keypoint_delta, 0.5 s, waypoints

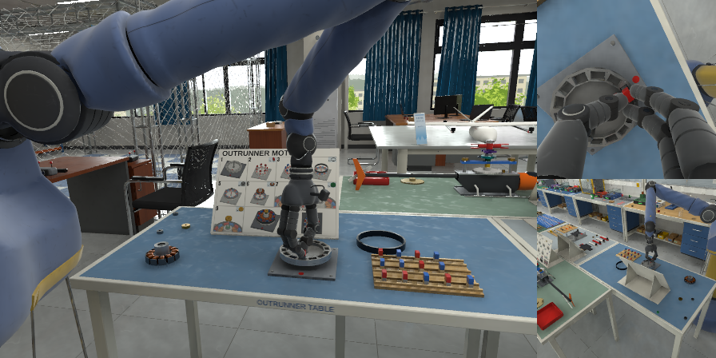R 68 384 859, -4 99 -16, -76 -13 -63, 0, tips 0 -9 176, 15 14 178, -15 5 175. Base. Camera 441, -1 23 97, 100 4 0

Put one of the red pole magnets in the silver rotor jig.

R500502500t500501499i500497499m500499499 B500500500
